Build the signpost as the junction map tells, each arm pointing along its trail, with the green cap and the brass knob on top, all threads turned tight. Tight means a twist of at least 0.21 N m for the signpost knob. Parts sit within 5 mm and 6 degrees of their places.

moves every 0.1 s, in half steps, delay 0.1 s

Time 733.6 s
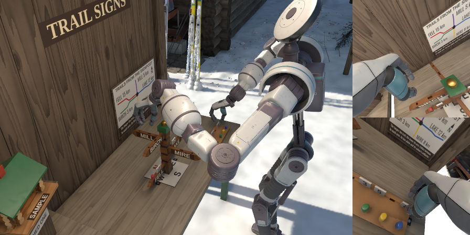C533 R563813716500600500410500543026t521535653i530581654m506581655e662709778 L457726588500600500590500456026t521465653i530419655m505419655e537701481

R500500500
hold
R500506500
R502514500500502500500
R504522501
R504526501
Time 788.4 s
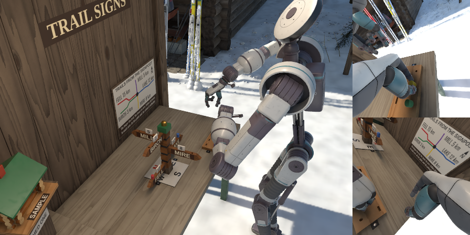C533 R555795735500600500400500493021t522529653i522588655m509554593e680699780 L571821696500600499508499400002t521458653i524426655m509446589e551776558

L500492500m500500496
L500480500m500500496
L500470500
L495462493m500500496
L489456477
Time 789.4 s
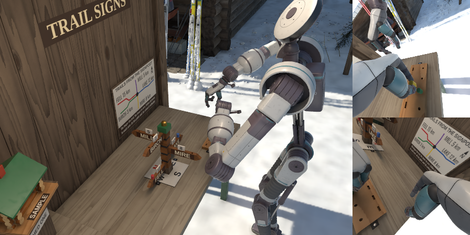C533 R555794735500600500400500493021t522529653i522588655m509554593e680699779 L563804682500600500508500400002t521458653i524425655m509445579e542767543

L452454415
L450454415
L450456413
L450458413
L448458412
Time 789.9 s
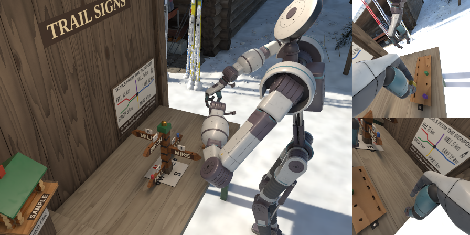C533 R555795735500600500400500493021t522529653i522588655m509554593e680699780 L551792659500600500508500400003t521458653i524425655m509444578e537752519

L448458412
L448460412
L450460413
L449462410
L449462410e512396412
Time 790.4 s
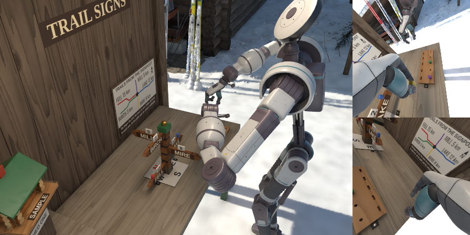C533 R555795735500600500400500493021t522529653i522588655m509554593e680699780 L537781634500600500508500400003t521458653i524425655m509444578e538730495

L449464410500502500500
L449464410
L449466410
L449468408498500500500
L447472408
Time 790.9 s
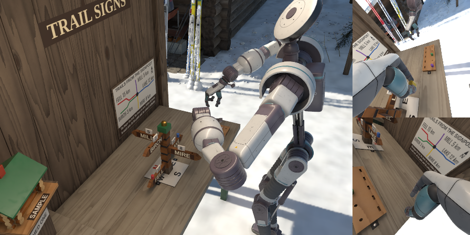C533 R555795735500600500400500493021t522529653i522588655m509554593e680699780 L525772614500600500507500400003t521458653i524425655m509444578e545703475

L450478415
L454486424
L466496441
L476508460
L488510479
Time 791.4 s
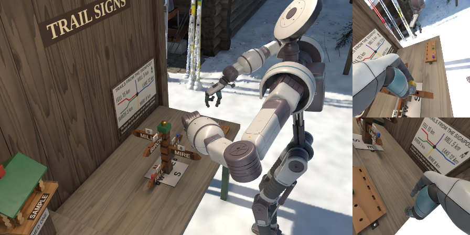C533 R555794735500600500400500493021t522529653i522588655m509554593e680699780 L515769594500600500507500400003t521458653i524425655m509444578e553686466

L494506490
hold
hold
hold
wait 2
L502506500502500500500
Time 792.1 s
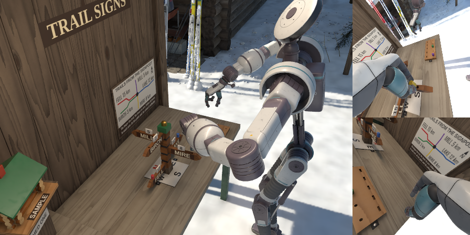C533 R555794735500600500400500493021t522529653i522588655m509554593e680699780 L513770592500600499507499400003t521458653i524425655m509444578e553685466

L502510498
L503512497503498503500t503487496
L503510497503498503500
L502510498
L500510502502500500500
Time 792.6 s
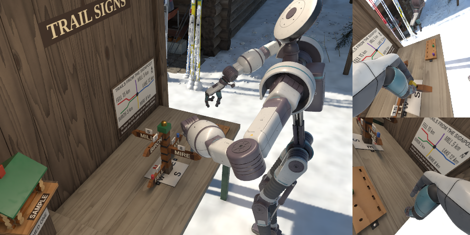C533 R555794735500600500400500493021t522529653i522588655m509554593e680699780 L514772592499600501508502400003t522458653i524425655m509444578e554684465

L497510503
L497510503
L497510503
L500512500
L500512498
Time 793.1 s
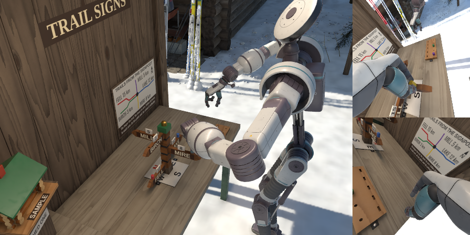C533 R555795735500600500400500493021t522529653i522588655m509554593e680699780 L513775593499600502508502400003t522458653i524425655m509444578e554686466

L500512498
L500512500
L500512500
hold
hold
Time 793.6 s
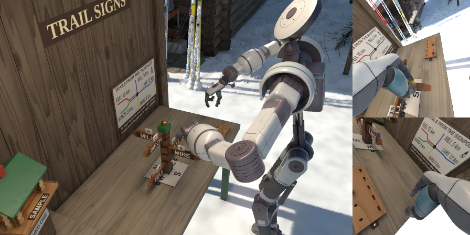C533 R555794735500600500400500493021t522529653i522588655m509554593e680699780 L514777593499600502508502400002t522458653i524425655m509444578e553687466

R499502479500504500500e489500502 L500502500t501492498i501509498
R498506454500508500500 L500500500t500498500i500502500
R496508425500514500500 Lt500501500i500499500
R496512409500518500500
R494514392500520500500 Lt500501499i500499499
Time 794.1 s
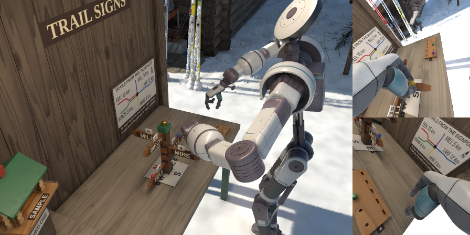C533 R555796721500600500400500502021t522529653i522588655m509554593e674705779 L514777593499600502508502400005t522459653i524423655m509444578e553687466

R493516386500522500500 Lt500501500
R494518382500522500500e427582477 L500500502t501504500i500497500
R496520382502522500500e421586470 L500498502t500509500i499492500m500501505
R496522384502522500500e415592458 L500490502t500511500i498490500m500501507
R494522384500522500500e413598448 L500480500m500499509
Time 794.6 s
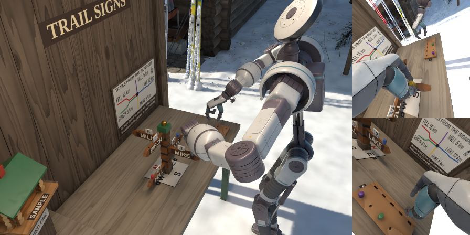C533 R553801692500600500402500522021t522529653i522588655m509554593e656726772 L514777593499600502508502400016t522467653i523416655m509446582e553687466

R496530384500522500500e414604437 L500464498t500504500m500500508
R495532386500522500500e416604426 L501450496i500499500m500500503
R496534399502520500500e427592422 L494444480500496500500m500500503
R495536415502518498500e441576427 L485446460500492500500m500500503
R499538440500514498500e463556445 L471448436500488498500
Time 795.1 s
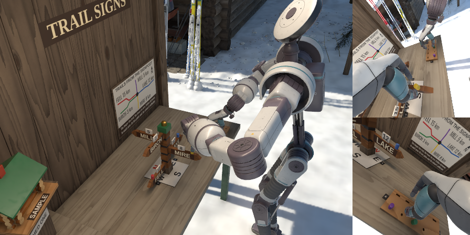C533 R552807667500600500408500538021t522529653i522588655m509554593e637750754 L513766590498600502510502401022t521471653i522412655m509445589e557677463

R500534463500510500500 L459446421500486498500
R501520486 L446446414498484500500m500500501
L437448416498484500500
R500502502 L427452422498484500500
L420456428498484500500
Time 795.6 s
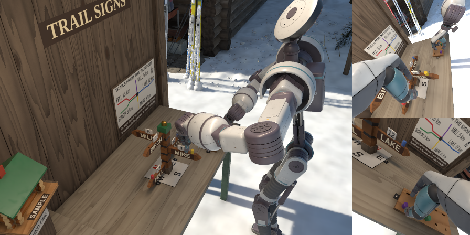C533 R553813661500600500410500544021t522529653i522588655m509554593e635755749 L499751568499600501524501403022t521471653i522412655m509446592e568658459

L410460436498484500500
L404462445500484500500
L397470456500482500500
L391478467498482500500
L388490481498484500500
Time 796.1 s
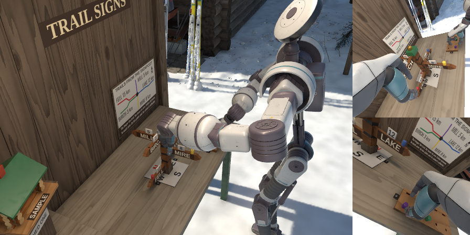C533 R553813661500600500410500544021t522529653i522588655m509554593e635755749 L476743556499600501537501407022t521471653i522412655m509446592e565663460

L385502490498484500500
L387520501498484502500
L393540511498482502500
L414562517498484502500
L438574519498486502500e459564534
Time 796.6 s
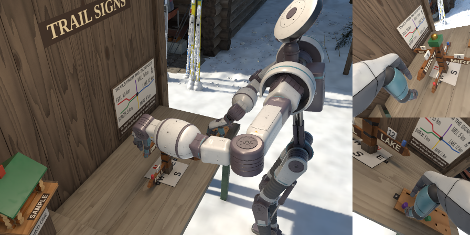C533 R552813661500600500410500544021t522529653i522588655m509554593e635755749 L448747554501600500550500413022t521471653i522412655m509446592e550687468

L466570513498488502500
L484556507497490503500
L497532503
L502514502
hold
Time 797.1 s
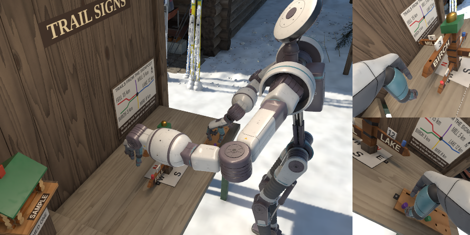C533 R552813661500600500410500544021t522529653i522588655m509554593e635755749 L442761556500600499556499417022t521471653i522412655m509445592e546692472

hold
hold
hold
R500506498
R501514496500502498500
R503524497
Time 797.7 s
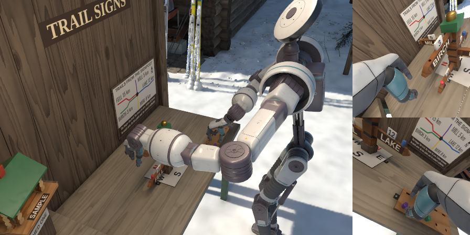C533 R553815660500600500410500544021t522529653i522588655m509554593e635756749 L442761556500600499556499417022t521471653i522412655m509445592e547692471

R500528498
R500528500
R500524500e500502498
R500520500
R500514500
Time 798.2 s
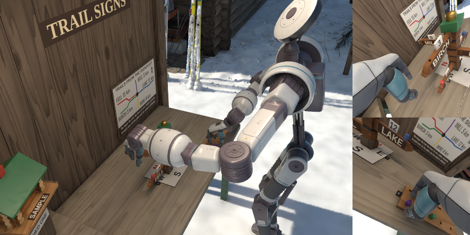C533 R553820660501600500410501544021t522529653i522588655m509554593e636757748 L442761556500600499556499417022t521471653i522412655m509445592e547692471

hold
hold
hold
Rt500504500i500496500
Rt500505500i501495500
R500502500t500505500i501494500
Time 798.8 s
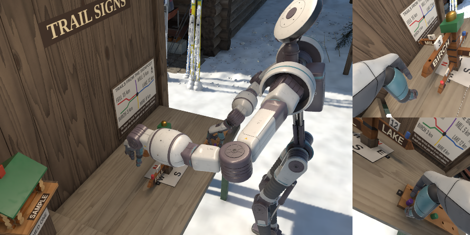C533 R553822660501600500410501544019t522531653i523586655m509554593e636757747 L442761556500600499556499417022t521471653i522412655m509445592e547692471

Rt500505500i501495500
Rt499504500i500495500
Rt499505500i500495500
Rt500505500i500495500
Rt500505500i500495500
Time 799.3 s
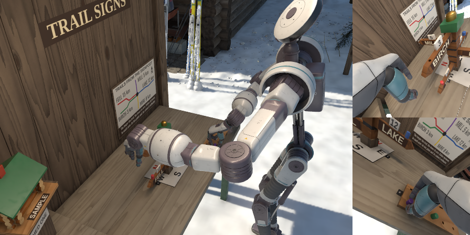C533 R553822660501600500410501544008t521538653i523578655m509554593e636757747 L442761556500600499556499417022t521471653i522412655m509445592e547692471

Rt500505500i501495500
Rt500501499i500498499
Rt501506498i501494498m500500498
R500500500t501512496i502489496m500499496
Rt501515496i502487496
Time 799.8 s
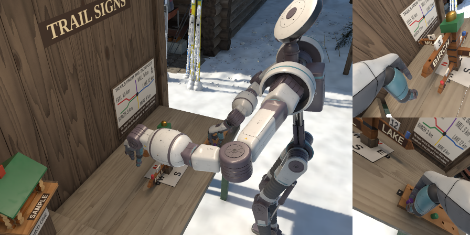C533 R553822660501600500410501544003t521541653i524574655m509554591e636757747 L442761556500600499556499417022t521471653i522412655m509445592e547692471

Ri502487496m500500496
R500496500t502513496m500500496
R500492500m500500496
R500482500m500500496
R500472500
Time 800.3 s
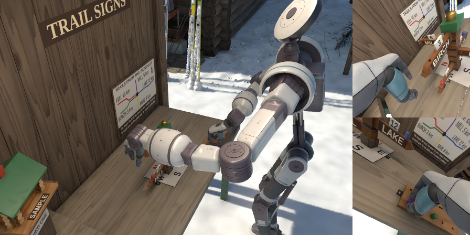C533 R553821660501600500410501544002t521542653i524574655m509554586e636757748 L442761556500600499556499417022t521471653i522412655m509445592e547692471

R494458499500498500500m500500496
R484444496500494500500e473482508
R463432492500492500500m500500496e454476506
R440424484500490500500e435474498
R421422478500488500500e423474489
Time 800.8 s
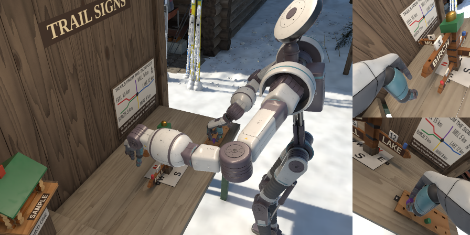C533 R548807659500600500409500541002t521542653i524574655m509554580e628753749 L442761556500600499556499417022t521471653i522412655m509445592e547692471

R411422476500486498500m500502499e415474485
R409426475500486498500e416472483
R407430477500488500500e416470481
R405434476500488502500e419466477
R403438474500486502500e421466476
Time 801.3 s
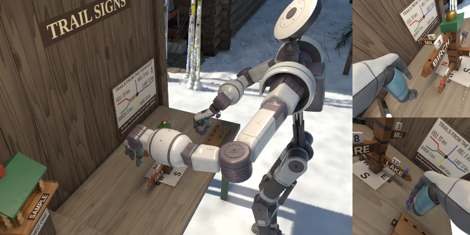C533 R523787652501600501404501529003t521542653i524574655m509556579e606745743 L442761556500600499556499417022t521471653i522412655m509445592e546692471

R401438473500486502500e424462473
R401440473498488500500e427462471
R399440475498488500500e429460468
R399444475500488502500e432462466
R398446473500486502500e432462464
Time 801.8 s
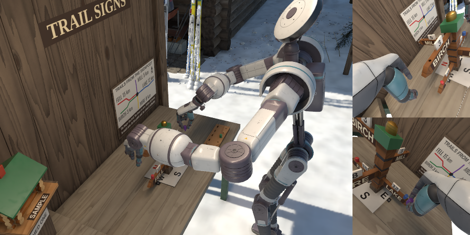C533 R500773645502600500402502519003t521542653i524574655m509556579e587735735 L442761556500600499556499417022t521471653i522412655m509445592e547692472

R398448473500486502500e435460461
R395450474500488502500e438458457
R393452474500488502500e439458453
R396458472498488502500e442460450
R394462472498486502500e443460446
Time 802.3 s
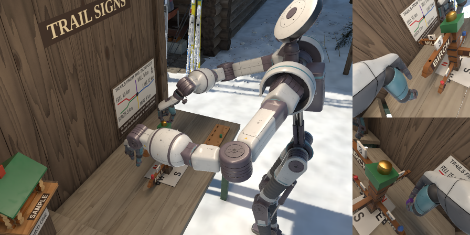C533 R471760637502600500400502506003t521542653i524574655m509556579e570724723 L442761556500600499556499417022t521471653i522412655m509445592e546692472

R389462473499486504500e444458440
R389472473500488502500e446460432
R397486475500490502500e452466432
R409500477499490504500
R432518483499492504500
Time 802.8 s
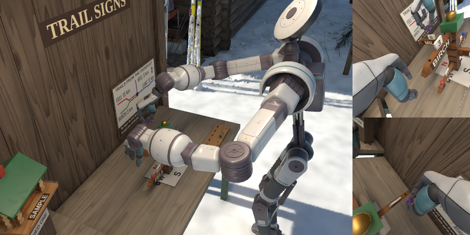C533 R446753631503600500400503496003t521542653i524574655m509556579e557714705 L442761556500600499556499417022t521471653i522412655m509445592e547692472

R461528491501494504500e487496475
R484526498e497494495
R497514503500498502500e501496504
Re501500504
hold
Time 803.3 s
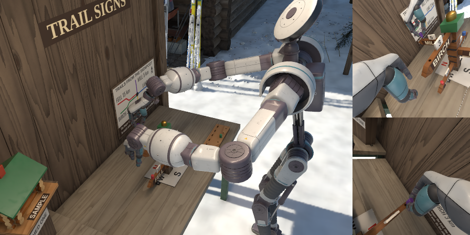C533 R439757629501600500400501492003t521542653i524574655m509556579e555712702 L442761556500600499556499417022t521471653i522412655m509445592e547692471

R500504498
hold
hold
R502506500500500502500
R502510500499502504500
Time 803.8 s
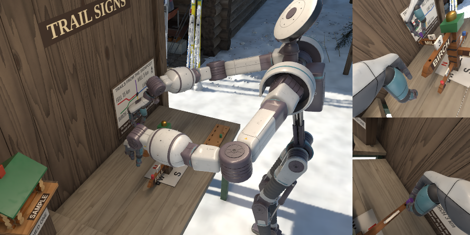C533 R439758629501600500400501492003t521542653i524574655m509556579e555713702 L442761556500600499556499417022t521471653i522412655m509445592e547692471

R502512500
R500510500502500502500
R498508502
R497510503
R497508503t503512497
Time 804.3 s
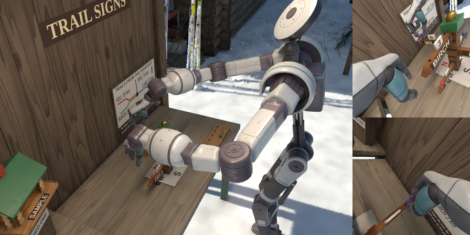C533 R438761629499600500400499492003t521542653i524574655m509556579e556715703 L442761556500600499556499417022t521471653i522412655m509445592e547692471

R495510503
R498510502
R500512500
R500512500
R498512500
